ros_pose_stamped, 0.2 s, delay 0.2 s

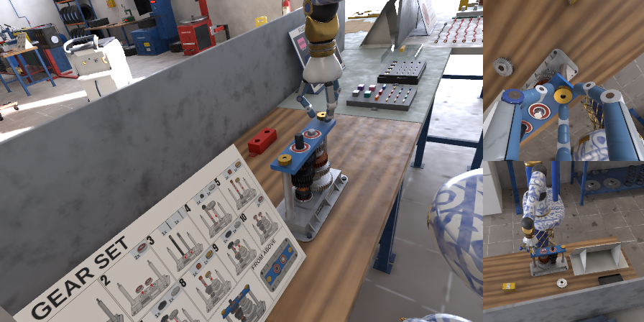R 503 -122 217, 0 0 -100, -97 -23 0, 36, tips 0 -26 146, 23 13 146, -22 13 146. Base. Camera 231 540 555, 55 -63 -54, -81 -56 -17
pose: {position: {x: 0.5027, y: -0.1217, z: 0.2171}, orientation: {x: 0.785, y: -0.620, z: 0.001, w: 0.001}}
gripper: {position: 0.0364}
thumb: {thumb_x: 0.0000, thumb_y: -0.0264, thumb_z: 0.1461}
index: {index_x: 0.0228, index_y: 0.0132, index_z: 0.1461}
middle: {middle_x: -0.0224, middle_y: 0.0132, middle_z: 0.1463}
base: {forward: 0.0000, left: 0.0000, turn_left: 0.000}

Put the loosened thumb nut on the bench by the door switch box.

pose: {position: {x: 0.5026, y: -0.1216, z: 0.2146}, orientation: {x: 0.544, y: -0.839, z: 0.004, w: 0.001}}
thumb: {thumb_x: 0.0000, thumb_y: -0.0265, thumb_z: 0.1461}
index: {index_x: 0.0222, index_y: 0.0127, index_z: 0.1459}
middle: {middle_x: -0.0225, middle_y: 0.0132, middle_z: 0.1463}
